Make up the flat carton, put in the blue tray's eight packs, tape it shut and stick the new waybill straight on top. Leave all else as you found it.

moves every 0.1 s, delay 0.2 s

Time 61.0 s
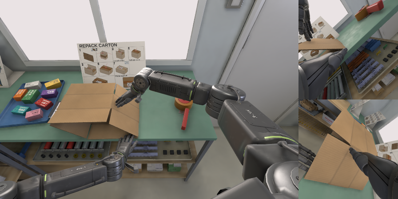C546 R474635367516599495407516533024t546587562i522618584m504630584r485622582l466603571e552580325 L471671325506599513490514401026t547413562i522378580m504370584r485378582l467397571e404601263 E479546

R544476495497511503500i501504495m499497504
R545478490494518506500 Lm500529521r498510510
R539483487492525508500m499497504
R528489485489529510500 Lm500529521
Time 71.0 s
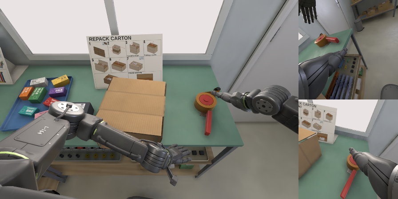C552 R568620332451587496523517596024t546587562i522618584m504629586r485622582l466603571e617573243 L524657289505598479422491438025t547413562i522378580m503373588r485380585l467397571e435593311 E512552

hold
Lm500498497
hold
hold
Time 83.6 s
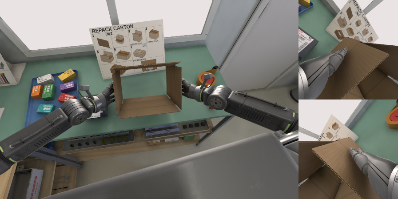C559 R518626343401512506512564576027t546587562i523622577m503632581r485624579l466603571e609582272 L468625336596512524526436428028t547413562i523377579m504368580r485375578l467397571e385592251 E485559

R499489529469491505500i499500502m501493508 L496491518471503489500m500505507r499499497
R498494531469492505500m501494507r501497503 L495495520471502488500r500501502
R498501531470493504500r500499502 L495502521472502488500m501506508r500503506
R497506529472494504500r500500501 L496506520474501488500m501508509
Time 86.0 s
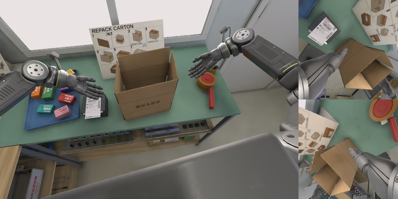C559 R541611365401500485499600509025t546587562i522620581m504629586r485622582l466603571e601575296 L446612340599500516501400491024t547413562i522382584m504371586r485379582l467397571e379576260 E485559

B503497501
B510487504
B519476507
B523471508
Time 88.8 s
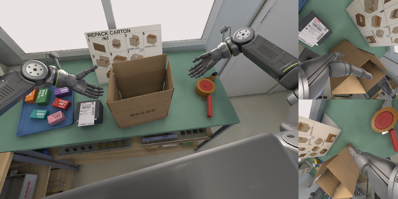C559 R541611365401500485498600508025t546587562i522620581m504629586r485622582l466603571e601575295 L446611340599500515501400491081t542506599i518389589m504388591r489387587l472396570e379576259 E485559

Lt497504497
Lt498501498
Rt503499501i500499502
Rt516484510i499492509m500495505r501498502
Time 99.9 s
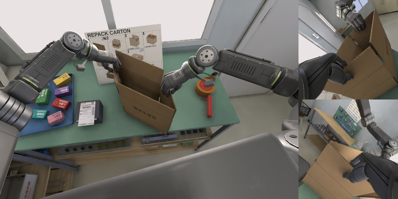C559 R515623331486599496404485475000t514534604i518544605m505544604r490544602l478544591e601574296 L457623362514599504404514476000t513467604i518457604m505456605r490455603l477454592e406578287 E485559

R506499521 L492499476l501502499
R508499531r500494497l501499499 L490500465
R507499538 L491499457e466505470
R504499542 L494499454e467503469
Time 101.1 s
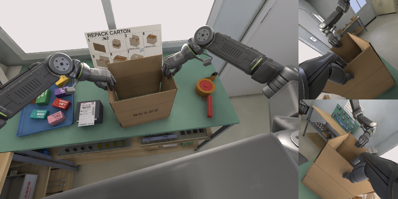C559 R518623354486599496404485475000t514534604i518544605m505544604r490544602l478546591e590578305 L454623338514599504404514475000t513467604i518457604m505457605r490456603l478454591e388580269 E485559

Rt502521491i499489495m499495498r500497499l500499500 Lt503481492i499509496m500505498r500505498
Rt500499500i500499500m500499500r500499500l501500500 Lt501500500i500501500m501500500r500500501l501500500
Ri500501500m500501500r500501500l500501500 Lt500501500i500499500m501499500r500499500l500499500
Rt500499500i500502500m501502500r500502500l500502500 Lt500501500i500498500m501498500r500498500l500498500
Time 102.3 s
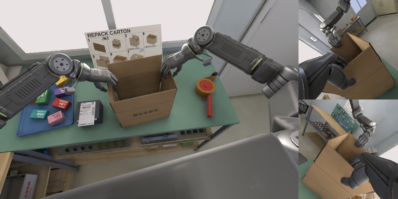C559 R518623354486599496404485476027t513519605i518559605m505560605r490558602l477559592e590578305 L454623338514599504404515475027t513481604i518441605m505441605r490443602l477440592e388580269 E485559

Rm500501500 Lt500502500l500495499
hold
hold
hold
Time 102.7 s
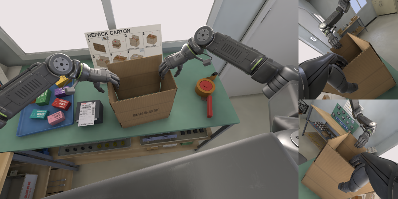C559 R518623354486599496404485476050t513508605i518570605m504571605r489571602l477573592e590578305 L454623338514599504404515475050t512492604i518429605m504430605r490429603l477428592e388580269 E485559

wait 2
R500484499 L500485499
R500470499 L500470499
R500457499e505480506 L500458499
R500456498e505476507 L500456498
R500467498e504480506 L500467498
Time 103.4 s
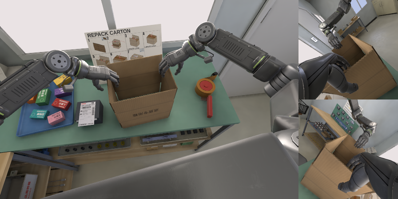C559 R518617354486599497404485476050t513508605i518570605m504571605r489571602l477573592e591575305 L454616338514599504404515475050t512492604i518429605m504430605r490429603l477427592e387578269 E485559

R500481498 L499480498
hold
hold
hold
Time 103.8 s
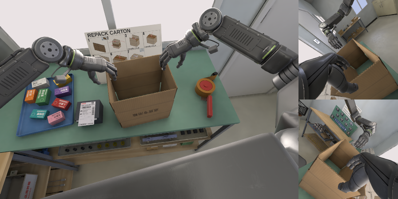C559 R518608355486599497404485476050t513508605i518570605m504571605r489571602l477573592e592570307 L454608338514599504404515475050t512492604i518429605m504430605r490429603l477427592e386574270 E485559

hold
L500480498
L500464498
L500464499
L500477499
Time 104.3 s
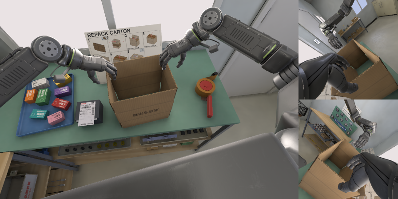C559 R518608354486599496404485476050t513508605i518570605m504571605r489571602l477573592e592570307 L454607338514599504404515475050t512492604i518429605m504430605r490429603l477427592e386574270 E485559

hold
R499499499
hold
hold
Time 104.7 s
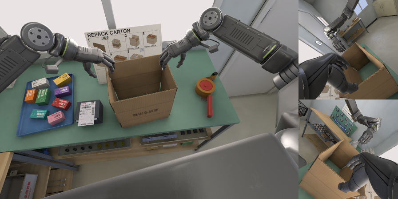C559 R518608354486599496404485476050t513508605i518570605m504571605r489571602l477573592e592570307 L454598338514599504404515475050t512492604i518429605m504430605r490429603l477427592e385570271 E485559

B499501496
B497505483
L500499498 B494511465
B492516449
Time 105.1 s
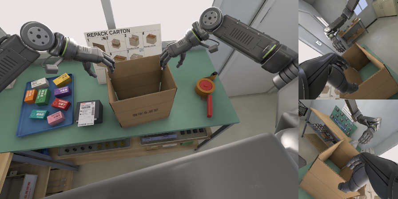C560 R518608354486599496404485476050t513508605i518570605m504571605r489571602l477573592e592570307 L454598338514599504404515475050t512492604i518429605m504430605r490429603l477427592e385570271 E485559

B490520438
B490521433
B490521435
B491518443
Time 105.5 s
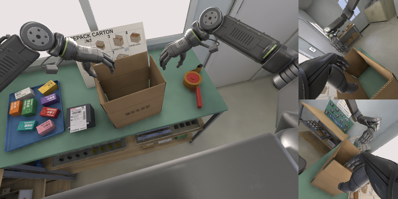C559 R518608354486599496404485476050t513508605i518570605m504571605r489571602l477573592e591569310 L454598338514599504404515475050t512492604i518429605m504430605r490429603l477427592e384570269 E485559

B493513457
B497507475
hold
hold
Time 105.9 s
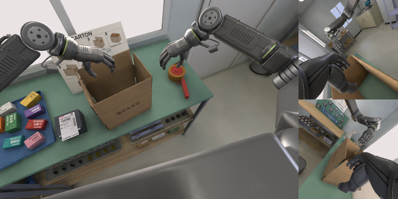C559 R518608355486599496404485476050t513508605i518570605m504571605r489571602l477573592e592570309 L454598338514599504404515475050t512492604i518429605m504430605r490429603l477427592e385570272 E485559

hold
hold
hold
hold
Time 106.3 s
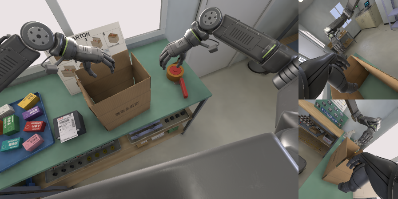C560 R518608354486599496404485476050t513508605i518570605m504571605r489571602l477573592e592570306 L454598338514599504404515475050t512492604i518429605m504430605r490429603l477427592e385570271 E485559

hold
hold
E502500
E518497
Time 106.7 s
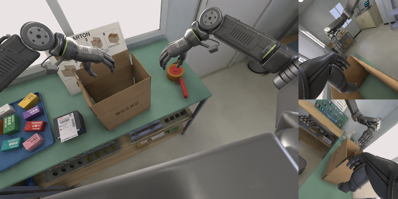C559 R518608355486599496404485476050t513508605i518570605m504571605r489571602l477573592e592570307 L454598338514599504404515475050t512492604i518429605m504430605r490429603l477427592e385570272 E485559

E544493
E568490
E574489
E556491
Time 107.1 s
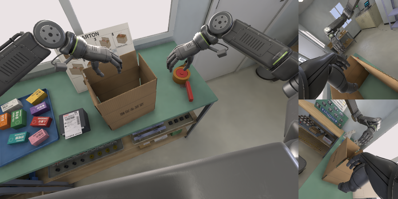C559 R529608351485599498402485485050t513508605i518570605m504571605r489571602l477573592e598570297 L464598341514599502402515484050t512492604i518429605m504430605r490429603l477427592e389570281 E490558

hold
hold
hold
hold
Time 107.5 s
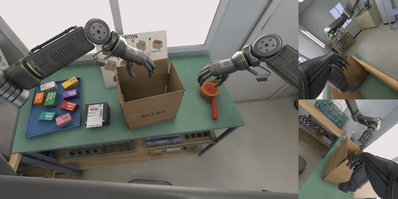C557 R554609340485599501401485507050t513508605i518570605m504571605r489571602l477573592e610570271 L489599344515599499401515506050t512492604i518429605m504430605r490429603l477427592e402571303 E503556

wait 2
R488508519502512509500t500498500i500502500m500501500r500501500l500501500 L474507499500492498500
R478516538504524518500t500493500i500507500m500507500r500507500l500504499 L449514499500483497500
R474520546505529521500t500487500i500512500m500513500r500512500l500508498 L427520499500476496500
R476517541505526519500t500484499i500515500m500517500r500515500l500511496 L423521499501475496500
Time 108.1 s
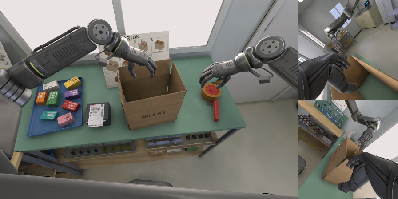C556 R555609341484599502402484510050t513508605i518571605m504571605r489571602l477573592e610571271 L488599344515599499401515506050t512492604i518429605m504430605r490429603l477427592e402571303 E504556

R484511526504518512500t500487498i500511499m500513500l500510496 L442516498501481497500
Ri500507499r500507499l500507496 L467509498
Rr500504500
Rt500499500
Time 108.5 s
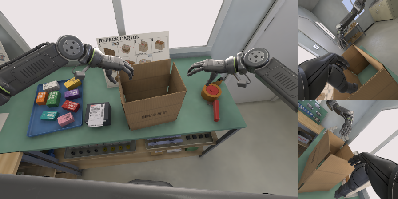C556 R547615355466593514414463535080t512491604i518587605m504588606r489587603l477585588e606580272 L466606345519598505404520480050t512492604i518429605m504430605r490429603l477427592e384571286 E504556

Rr500501500
hold
R497504499 L500506499
R493514499 L502519502
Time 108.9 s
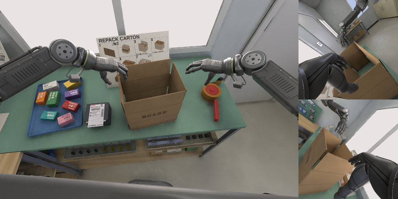C556 R547616356465592515416461537080t512489603i518589604m504590605r489590602l477585587e605580272 L464606345519598505405520478050t512492604i518429605m504430605r490429603l477427592e383571285 E504556

R489523499500501500500 L506530504500501500500e509511506
R486527499 L510535506
R480524497 L517530508500501501500
R473516495499499498500e491504508 L525522508500501502500
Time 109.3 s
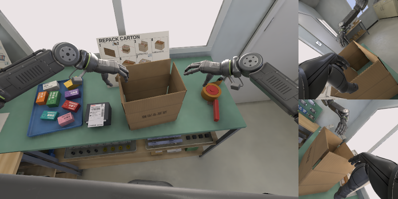C556 R545619356465592516416461537080t512489603i518589604m504590605r489590602l477585587e604582273 L465611346519598505405520478050t512492604i518429605m504430605r490429603l477427592e384573286 E504556

R467511493498497495500 L532516508499500503500
R465508493497495492500 L536514507499500505500
R466512493497493490500 L536518507499500506500
R468518495497491489500 L535524507499500506500
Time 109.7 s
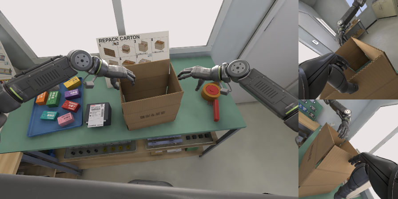C556 R538625355466593514415463538080t512489603i517589604m504590605r489590602l477585587e601584274 L471619348518598504404518479052t512494604i518429605m504430605r490429603l477427592e390577290 E504556

R473524497497489489500 L530531506499500506500t501494501
R479528499496488489500i503500500 L524536504499500506500
R487532501497487488500 L515540502499500507500t500494501
R494534503497486487500i502499500 L507542500499500507500t499494500
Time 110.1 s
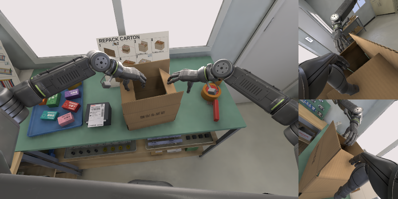C556 R528630354475596509409473531080t512489603i516590604m504590605r489590602l477585587e596584281 L482626351511599502403511479053t513495604i518429605m504430605r490429603l477427592e399580297 E504556

R503534505498485486500i500501500 L499542499499500507500
R511533508498484486500 L491541497499500507500t499494500
R519530510498484487500i499503499 L483537496499500507500e502506497
R525524511499485489500m501497500 L477532493499500507500
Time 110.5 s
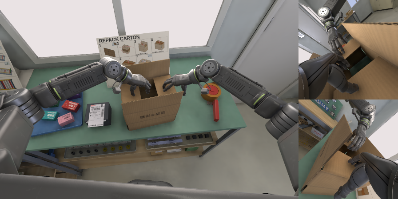C556 R526641355488599502402487516080t512489603i518588605m503591605r489590602l477585587e585586289 L485640352502600500402502479049t513491604i518429605m504430605r490429603l477427592e407586300 E504556

R525518509500488492500m500497501 L476524493499500507500
R519511506500492495500m500496501 L481516494t500503500
R513507503i500499500m500496501r500497501 L487508496t500506500
R509506501l498500500 Lt500508500
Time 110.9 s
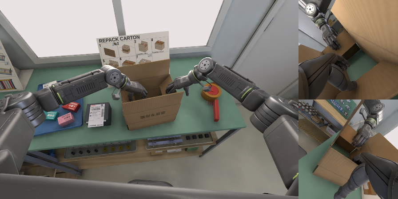C556 R533648358497600500400497502080t512489603i518590604m504592605r490592601l478587586e579585293 L479649350495600499402495479043t512485604i518429605m504430605r490429603l477427592e406586298 E504556

Rm500495501r500496501l497499501 Lt501509500
R506505500l497499501 Lt501510500
Rm500495501r500496501 L500501500t501510500
Rl497497502
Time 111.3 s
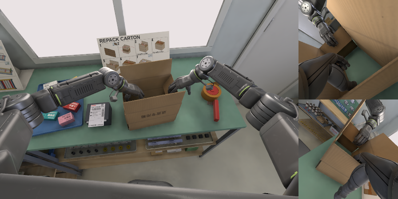C556 R535649360499600501400499497080t512489603i517590604m503591605r489591602l478590584e578585295 L476651350493600499403493479045t512487604i518429605m504430605r490429603l477427592e406586298 E504556

Rm501495501l497496503 Lt501508500
Rr500497502l497495503
Lt501507499
hold
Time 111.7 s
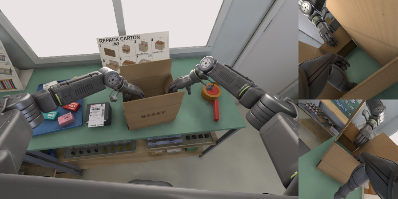C556 R535649360499600501400499497080t512489603i517589604m503590605r489590602l477591584e578585294 L476651350493600499403493479049t513491605i518429605m504430605r490429603l477427592e405586298 E504556

Rl498495503 Lt500507499
Rr501496500
hold
Rr501497500l498494503 Lt500508499
Rl497495503
Lt499509499
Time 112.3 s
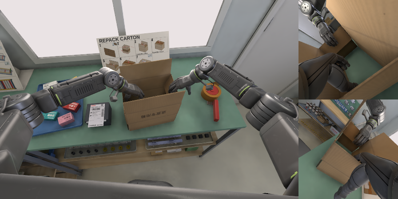C556 R535649359499600501400499497080t512489603i517589604m504589605r490589602l476588585e578585294 L476651350493600499403493479049t513491605i518429605m504430605r490429603l477427592e405586298 E504556

hold
Rm500497500
Rr500498501l499495503 Lt500510500
Rl499494503
R503503499m500498501 L499500500t500510499
R503503499r500499500 L500499500
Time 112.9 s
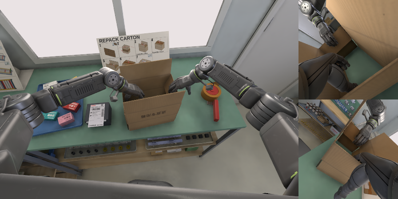C556 R535649359499600502400499496080t512489603i517589604m503589605r490589602l476588586e578585294 L476651350493600499403493479050t512492605i518429605m504430605r490429603l477427592e406586298 E504556

R496498496498505501500l498497501 L506493501500500498500t501509499
R486490492498509503500 L515483503501500496500
R477477488499514507500l499497501e524498488 L523469504502500493500
R473462485500517510500m500498500l499498501 L525454504502499491500t500505499
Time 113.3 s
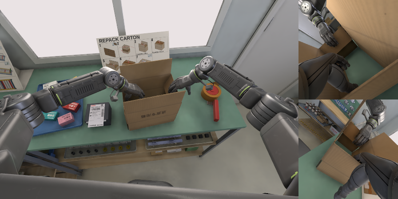C556 R534649358498600501400498500080t512489603i517589604m503589606r490590602l475584587e579585293 L478649350494600499402494479054t513496605i518429605m504430605r490429603l477427592e406586298 E504556

R478450485501517512500m500499500r500500501l502503499 L521443503502500491500t500502499
R485441487500514510500m500501499r500501500l502505498 L513436501502500493500t500497500
R494437487500509508500 L505434503t500493501
R500437483500505505500m500502499 L500436506500500497500e494474510
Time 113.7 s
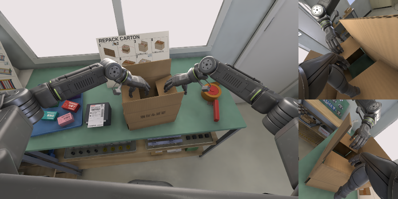C557 R527638355490599502402490515080t512489603i517589604m503587606r490589603l475585587e586584289 L484636351502600500402502478058t513500604i518429605m504430605r490429603l477427592e406584299 E504556

R504439475m500501500 L497439512t500495500
R507441467e532474483 L495442516
R506452467 L496453515
R505469476 L497469510
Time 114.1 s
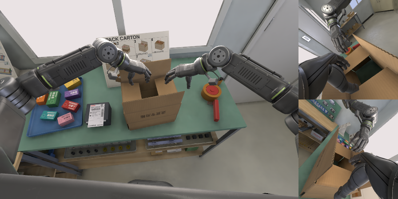C557 R527616349485599504403485521080t512489603i517589604m503589605r490590602l477588586e598576283 L485614355505600501402505478050t513492604i518429605m504430605r490429603l477427592e403574303 E504556

R502485487499500501500
hold
R499498498
hold
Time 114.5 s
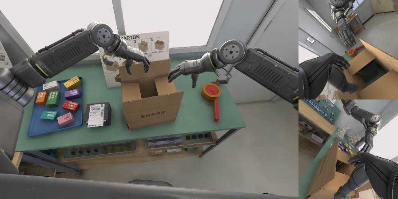C556 R528609343485599504404484521080t512489603i517589604m503589605r490590602l477588586e603572281 L484606358505600501402505479050t513492604i518429605m504430605r490429603l477427592e404571305 E504556

R499500496500502501500 L500500501
R496502484502510504500 L499500514500500501500
R491505469505520508500 L498500530500500502500
R487507457507527511500 L497500543
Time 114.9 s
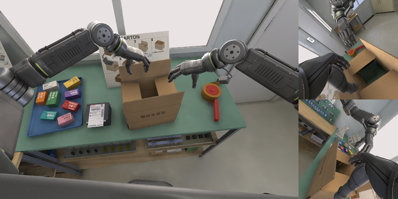C557 R528609342484599504404483524080t512489603i517589604m503589605r490590602l477588586e604572279 L484607359505600501402505479050t513492604i518429605m504430605r490429603l477427592e405571305 E504556

R485507451508531513500 L497500549500500503500
R483507448508531515500 L497501550500500503500
R482507449508529515500 L496504549501500503500
R484515456507524514500 L497514540501500503500
